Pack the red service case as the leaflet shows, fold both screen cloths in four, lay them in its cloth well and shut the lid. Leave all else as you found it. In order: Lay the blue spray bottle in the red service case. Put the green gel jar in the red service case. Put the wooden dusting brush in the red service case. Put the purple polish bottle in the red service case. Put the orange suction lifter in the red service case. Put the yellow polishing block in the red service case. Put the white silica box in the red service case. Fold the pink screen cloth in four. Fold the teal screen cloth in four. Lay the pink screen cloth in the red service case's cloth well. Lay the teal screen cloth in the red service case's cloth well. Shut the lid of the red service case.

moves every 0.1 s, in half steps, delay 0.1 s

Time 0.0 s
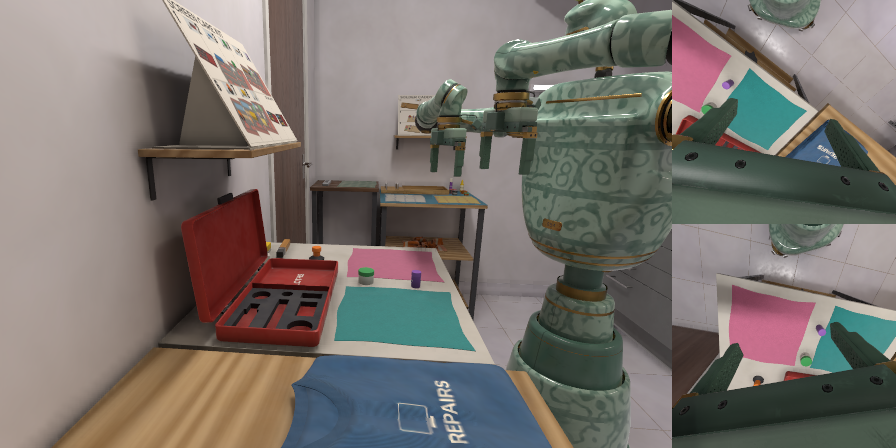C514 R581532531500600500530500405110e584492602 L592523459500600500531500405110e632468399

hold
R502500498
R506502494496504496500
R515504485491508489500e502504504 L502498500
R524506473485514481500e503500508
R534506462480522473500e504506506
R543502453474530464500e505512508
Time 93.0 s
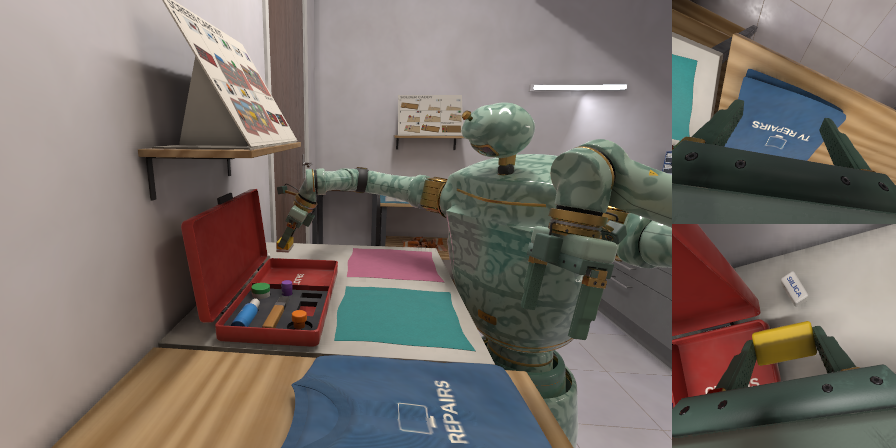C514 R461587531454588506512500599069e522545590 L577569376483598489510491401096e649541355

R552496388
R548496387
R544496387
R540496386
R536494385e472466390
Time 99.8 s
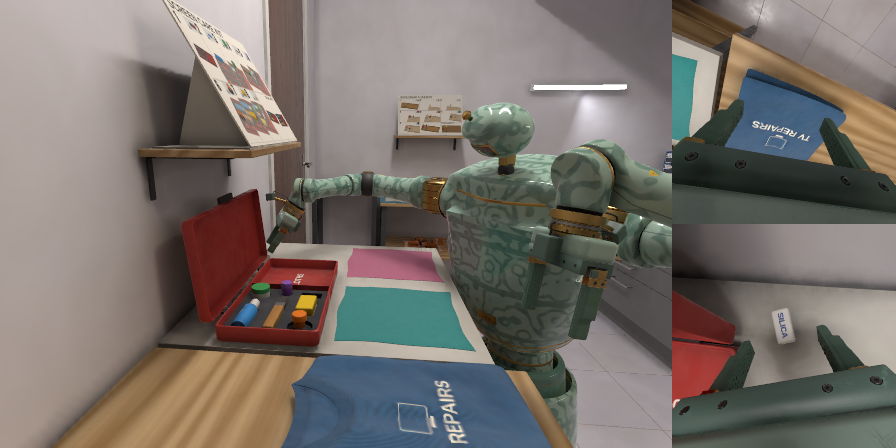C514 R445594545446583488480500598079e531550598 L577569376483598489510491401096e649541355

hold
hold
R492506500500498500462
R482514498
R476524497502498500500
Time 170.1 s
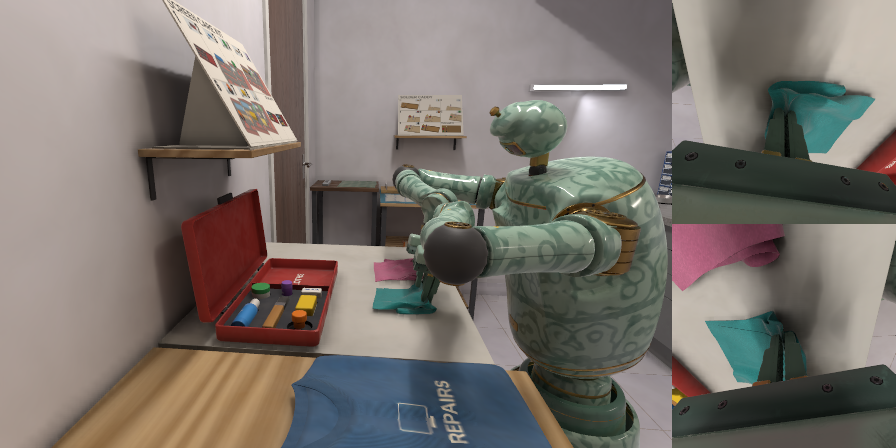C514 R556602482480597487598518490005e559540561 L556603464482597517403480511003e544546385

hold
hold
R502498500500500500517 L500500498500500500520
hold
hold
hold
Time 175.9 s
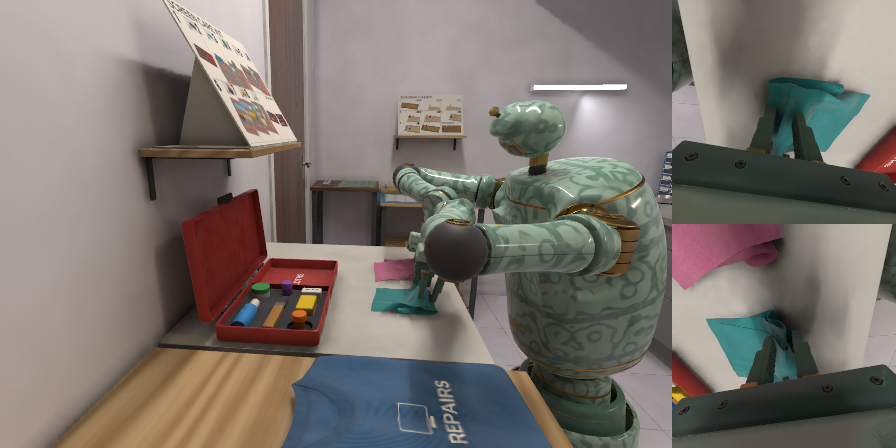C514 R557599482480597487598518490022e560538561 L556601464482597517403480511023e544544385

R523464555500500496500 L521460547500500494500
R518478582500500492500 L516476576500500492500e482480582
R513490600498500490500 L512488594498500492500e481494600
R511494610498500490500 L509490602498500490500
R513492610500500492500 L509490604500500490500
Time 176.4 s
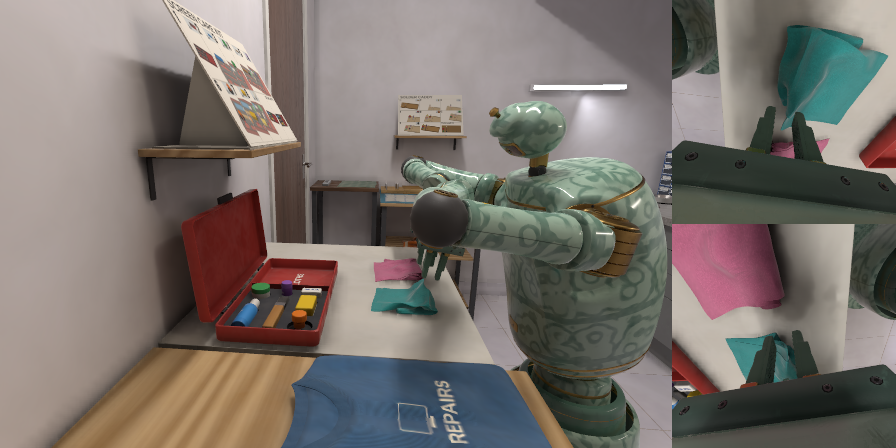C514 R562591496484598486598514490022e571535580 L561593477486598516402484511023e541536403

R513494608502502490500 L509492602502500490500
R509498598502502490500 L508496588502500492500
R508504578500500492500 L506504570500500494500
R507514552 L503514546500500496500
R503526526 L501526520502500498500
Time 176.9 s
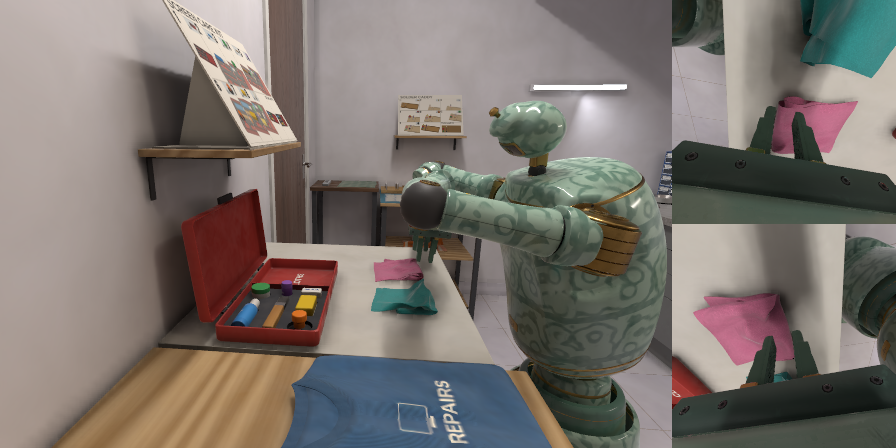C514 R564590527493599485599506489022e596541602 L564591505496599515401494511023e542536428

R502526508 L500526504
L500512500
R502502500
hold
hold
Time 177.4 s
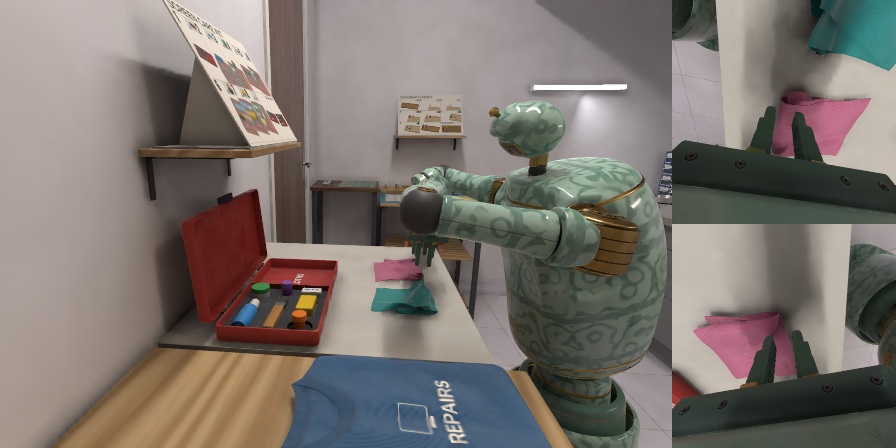C514 R565595530493599485599505489022e600544604 L564596508497599516401495511023e542540430

R492512498500502498526 L490512500500500500537
R476536497 L474538501
R472550499 L470552501
R488552500 L484552502
R500536498 L498536502500500500500
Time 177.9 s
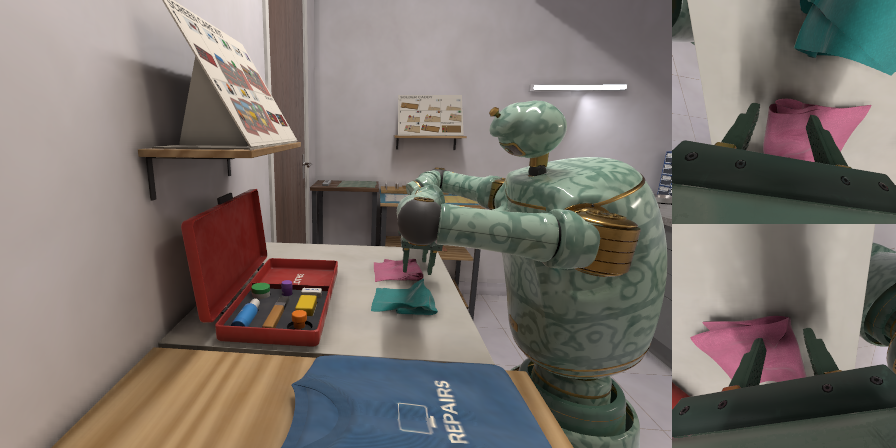C514 R561602530494599486599504488048e597547603 L559603508497599516401495511060e541545429

R502516498 L502518500
R502506500
R502504502
hold
hold
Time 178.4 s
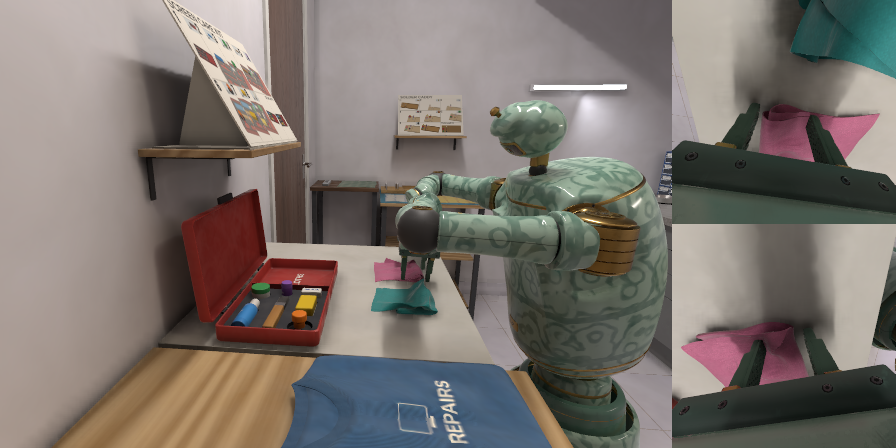C514 R560606530493599486599505488048e597550603 L559607508497599516401495511059e541549429

hold
R500502500500500498494 L500506500498500502494
hold
L498506500500500502494
R502504502500500498494
L498506500500500500494
R502504500500500498494
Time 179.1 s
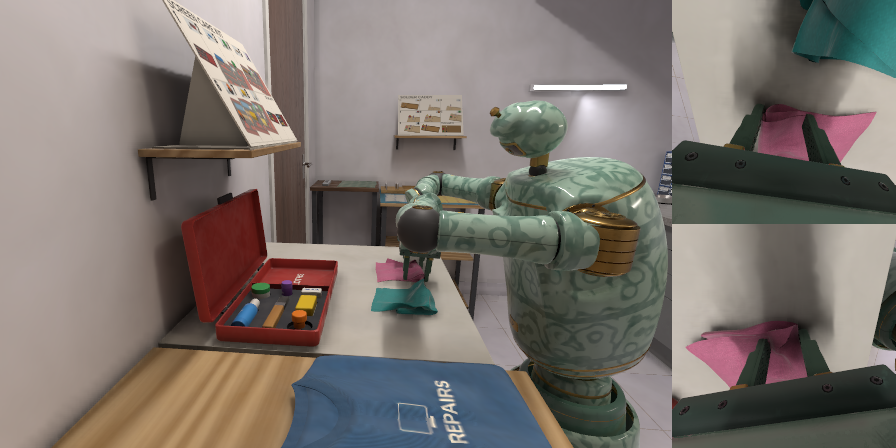C514 R560606530493599486599505488036e597550603 L559607508497599515401495511049e541548430

L500504500500500500494
R502504500500500498494
L502506498500500498494
R502504500500500498494
L502506500498500498494
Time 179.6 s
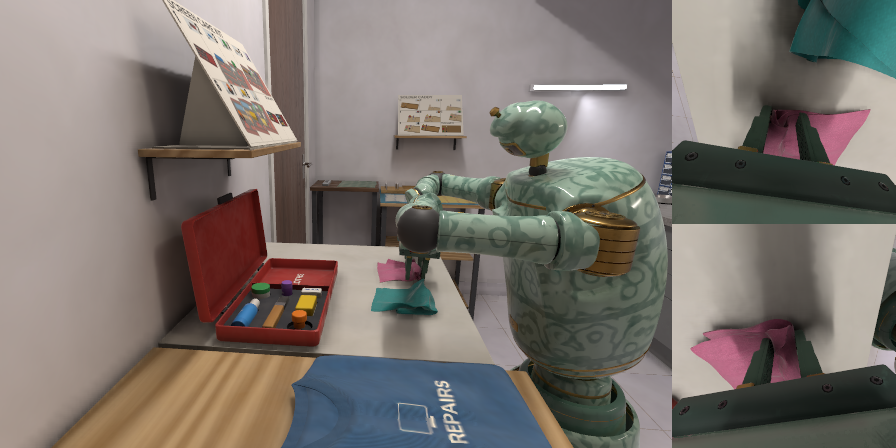C514 R560606530493599486599505488027e597550603 L559607508496599516401494511032e541549429

R500504500500500500494
L502506500500500498494
R502504502500500498494
L502506498500500498494
R502504500498500498494
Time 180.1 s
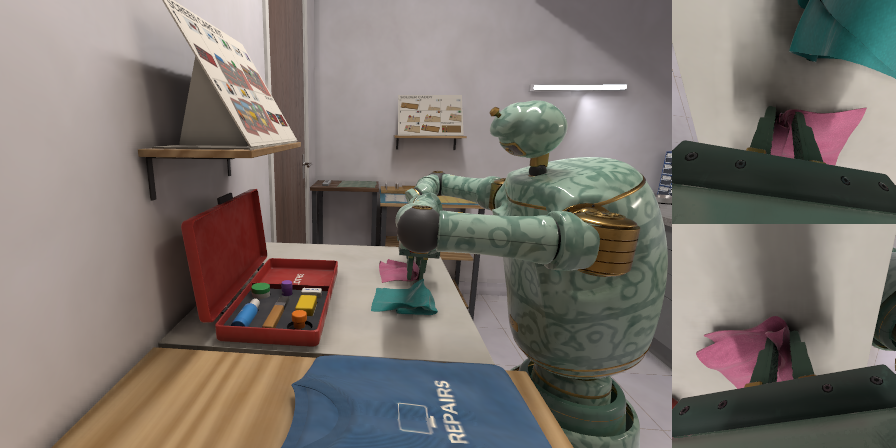C514 R560606530493599486599505488016e596550602 L559607508496599516401494511022e541548429

L502506498498500500494
R502504500500500500500
L502506500498500498496
R502504500500500498495
L502506498500500498497
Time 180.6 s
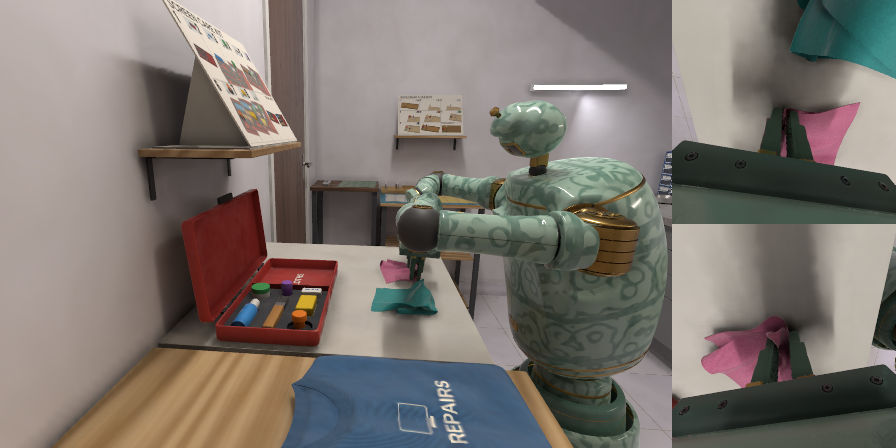C514 R560606530493599486599505488014e597550603 L559607508496599516401494511008e541548430

R502504500500500498504
hold
hold
R502502502
R502500502 L502502500
R500492500 L502494500
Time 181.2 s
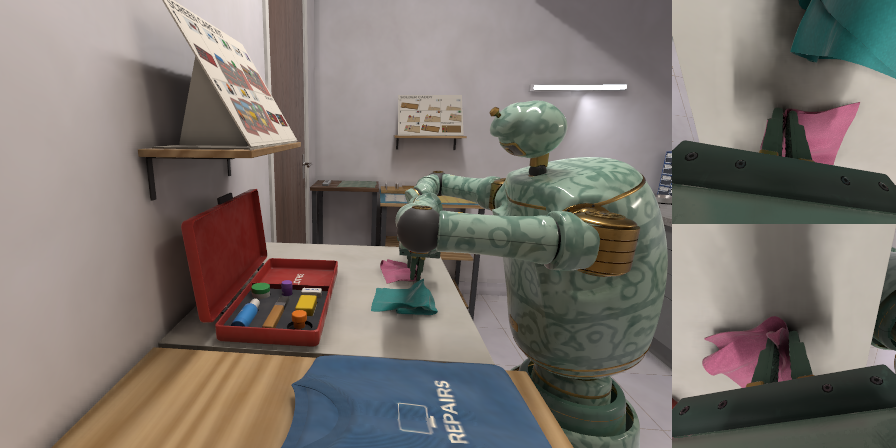C514 R561606530494599486599504488014e597550603 L559607508497599516401495511006e541548429

R500482500 L500484500
R500480500500500500504 L500482500
L502488498
hold
hold
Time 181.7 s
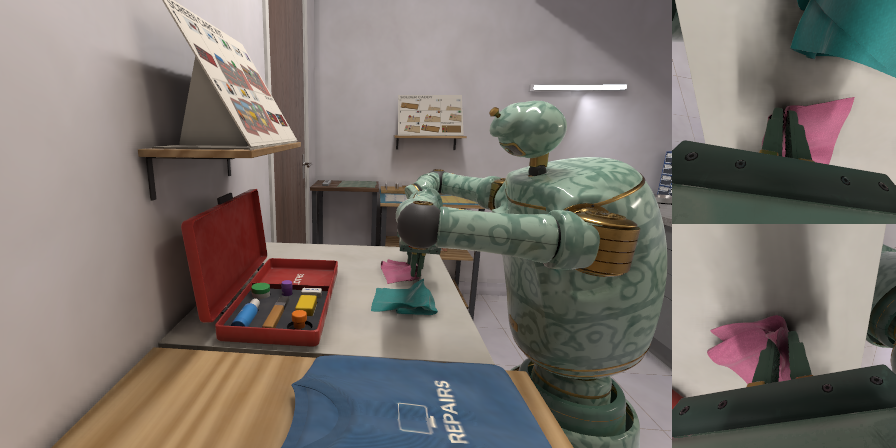C514 R560603530494599486599504488012e597548603 L559604508497599516401495511006e541546429

L500500500
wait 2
R500480498500500496500 L500480502500500496500
R496456498500500494500 L498456504498500494500
R486434500 L486432504
R474418501500500502500 L476416503500500502500
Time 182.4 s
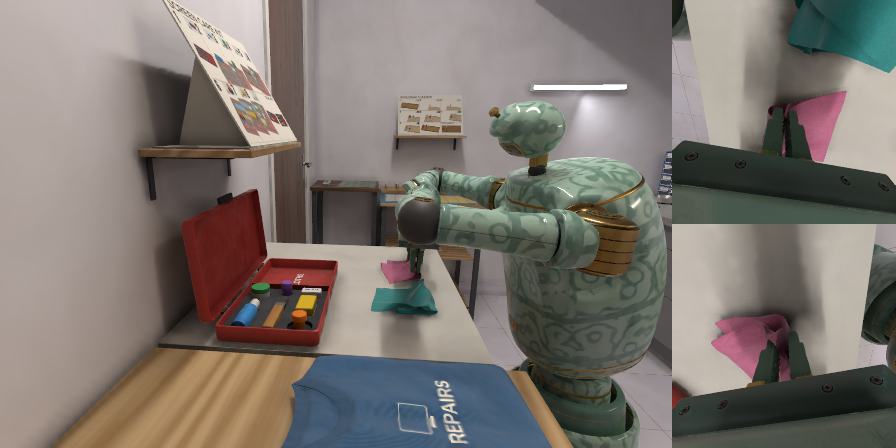C514 R560600530496599485599502488012e596546602 L559601509499599515401497511006e542543430

R466410503502500506500 L470410503502500506500
R462412501502500508500 L464410501502500510500
R452418497502500512500 L454414497502500512500
R442428490502500514500 L442426490502500514500
R428446480502500518500 L428444482502500518500
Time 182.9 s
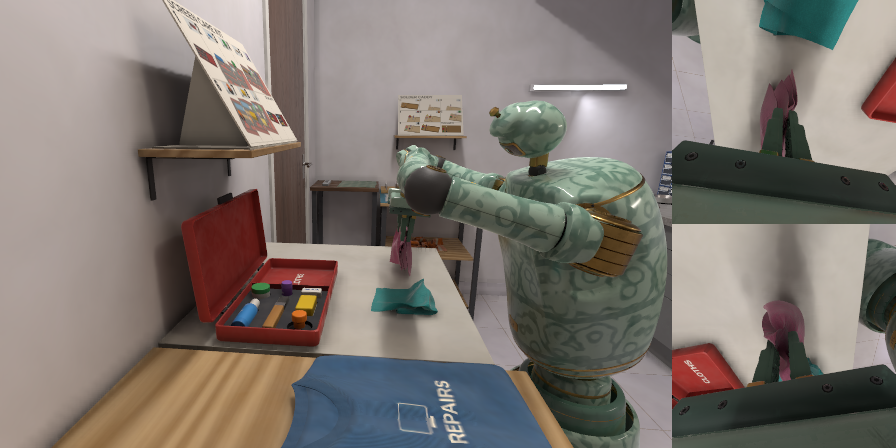C514 R550575530490599486599508488012e593534598 L549576509493598516401492511006e544528428

R419464472501500520500 L419462474501500520500e497496474
R413474468501500520500 L415474468501500520500
R411478466501500522500 L413480466501500522500
R411480466503500524504 L411478466503498522500
R411482468503500524500 L413480468503498522500
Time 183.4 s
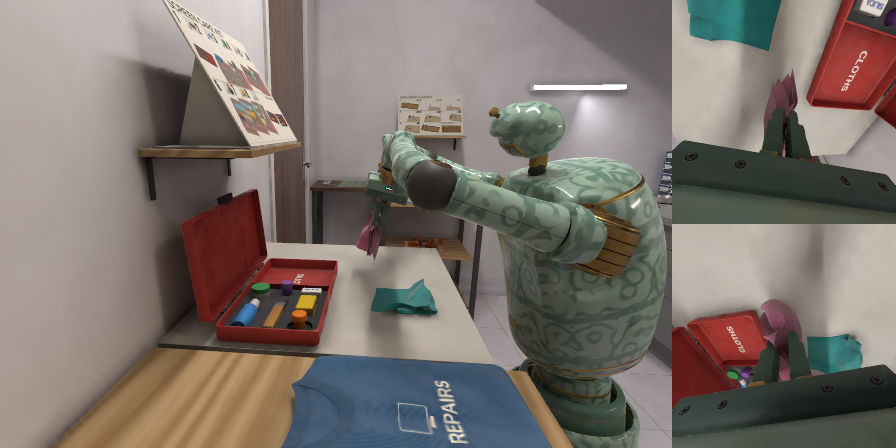C514 R528564522474596488596525488012e580530588 L526565502476595518404474511006e544526421

R409486470501498522504 L411484470501500522500
R407490474501498522500 L409488474501500520500
R405496477501500522504 L407492478503500520500
R405498479501500524500 L406496482503500522500
R404502485501500524500 L406500486501500522500
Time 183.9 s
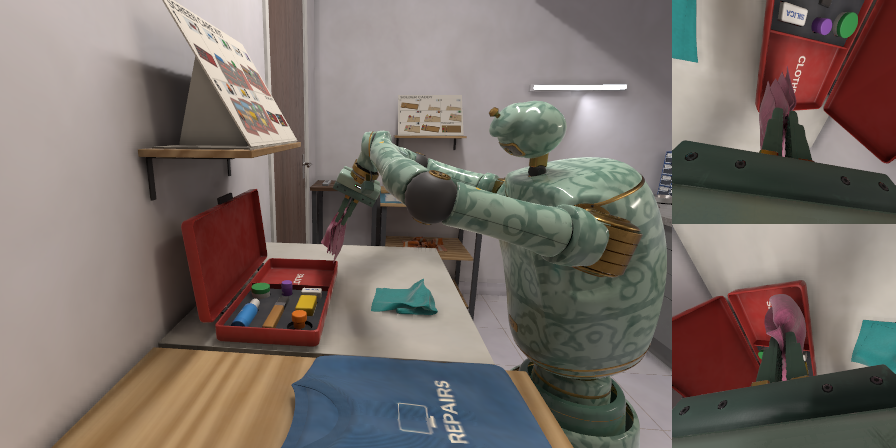C514 R505560515458590490591541490007e569532576 L503562495460590519410458510006e542531415

R402506489501500522500e471522459 L406504492501500522500
R402512493501500520500 L406510498503500520500
R404518497501500520500 L406514502504500518500
R406522504502500518500 L408520506502500518500
R412524510502500516500 L414522510502500516500
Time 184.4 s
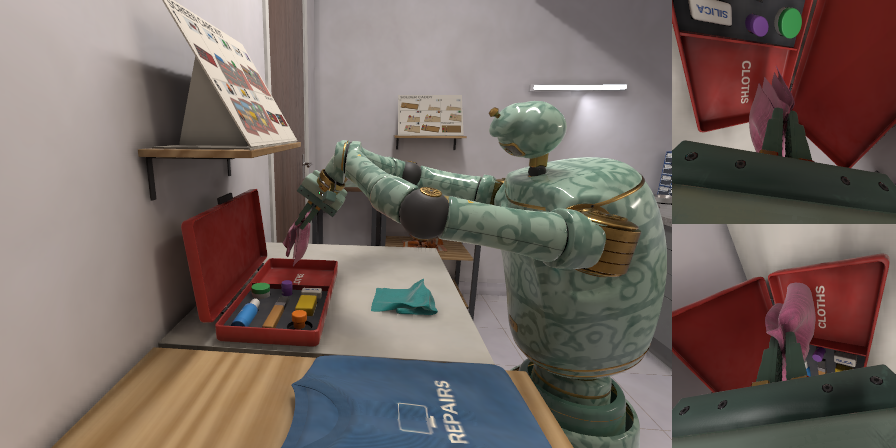C514 R475563512441580491581558490006e560539564 L474564492444580521420441509006e541539420

R430522508502500514500 L430518510502500514500
R452516507502500510500 L452512509502500510500
R476506503 L476504505502500506500
hold
R500500500
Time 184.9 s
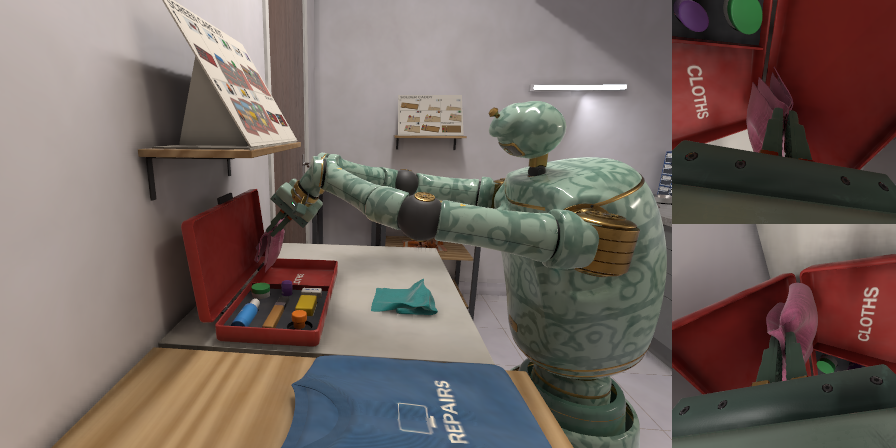C514 R459567514434575492575566491006e556543554 L457568493436574522425434508006e542542430

hold
hold
hold
hold
hold
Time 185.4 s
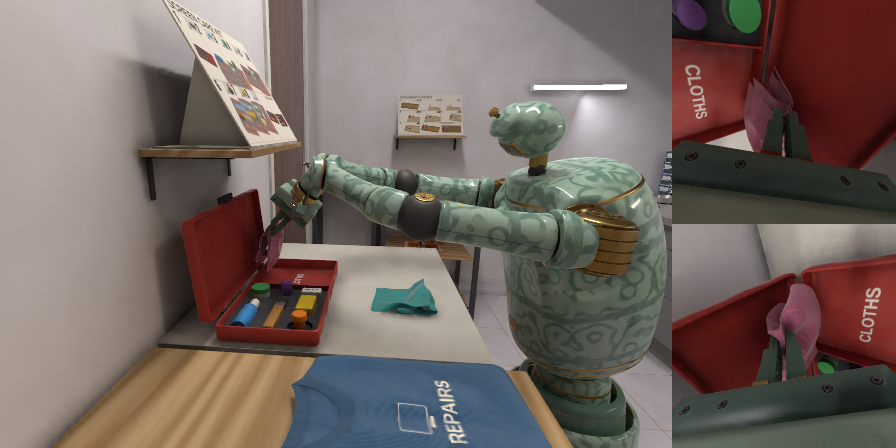C514 R458568514434574492575566491006e556544554 L457568494436574522426433508006e542542430

L504496502
hold
hold
hold
hold
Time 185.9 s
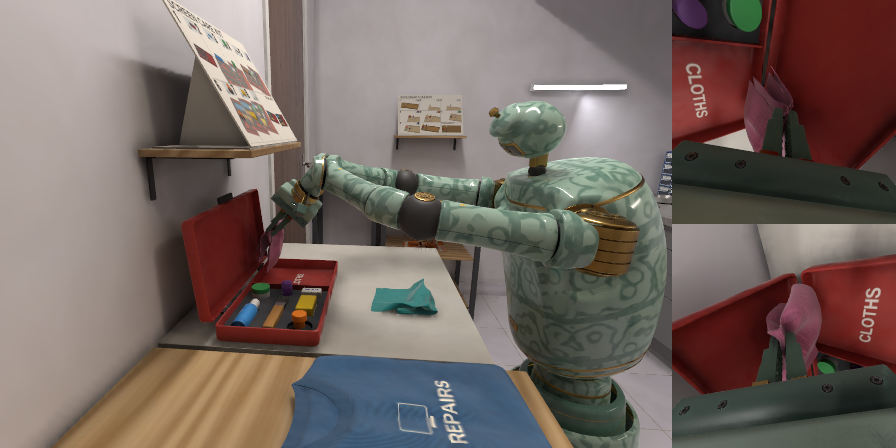C514 R458568514434574492575566491006e556544554 L458568494436574522426434508006e542542430

hold
R502498500
hold
hold
hold
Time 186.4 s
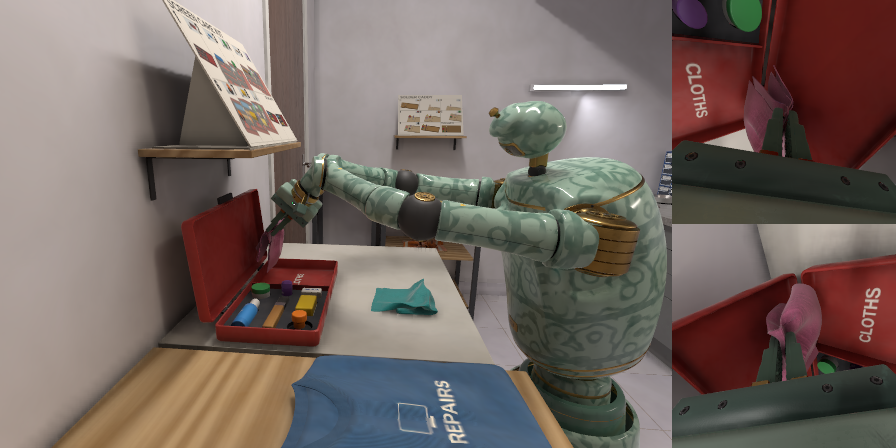C514 R458568514434574492575566491006e556544554 L457568494436574522426434508006e542542430

hold
R510516498500500498500 L510518496500500496500
R520534497498500494500 L520538493500500492500
R534552495498500488500 L530554491498500488500
R546562491498500486500e507518526 L542560491498500486500
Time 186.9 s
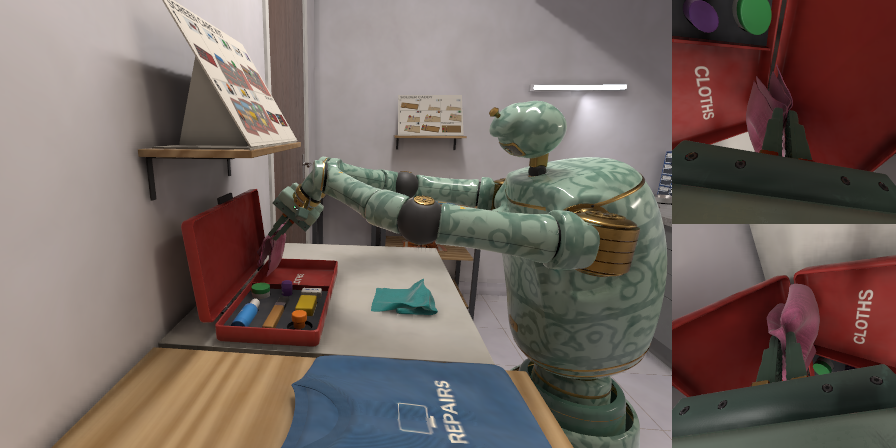C514 R460571514435576492576564491006e557546555 L460572493438576522424436508006e541545428

R554564491498500486500 L554564491498500486500
R558562494498500486500 L558564492498500486500e495526460
R552558495498500488500 L552558493498500488500
R544550495498500490500 L546552495498502490500
R540544495500500490500 L540546497500500490500
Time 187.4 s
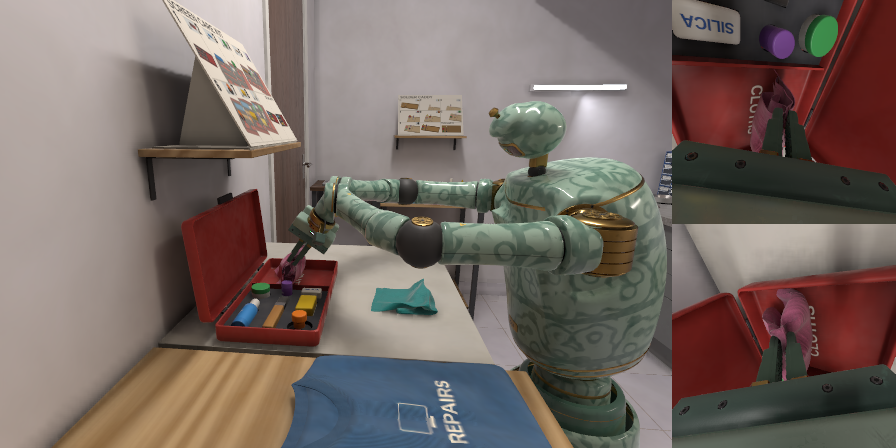C514 R474589512445583491583554490006e559552564 L473590491448583521417445509006e540553418

R536540495500500492500 L536542497500500490500
R532536497498500494500 L532536497498500492500
R526530499498500494500 L526530497498500494500
R516516498 L514516498
hold
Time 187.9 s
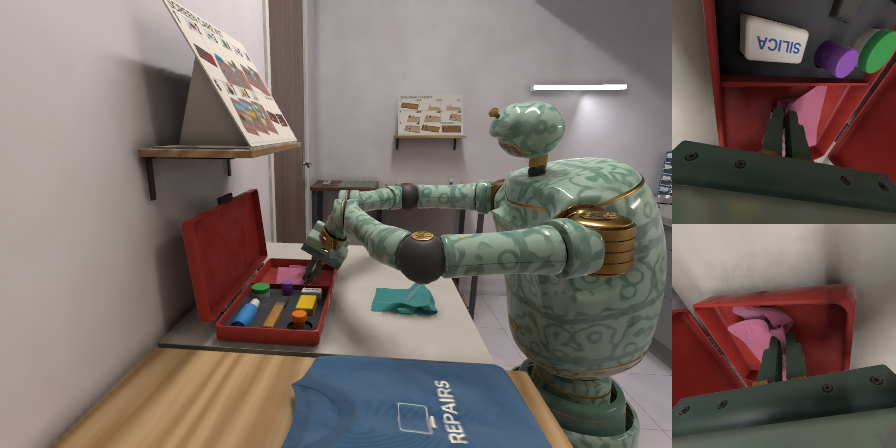C514 R483600511451586490587548489006e562556568 L482601490454587520413452509006e540558414

R502500500 L502500500
hold
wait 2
R500500500500500500513 L502498500500500500514
hold
hold
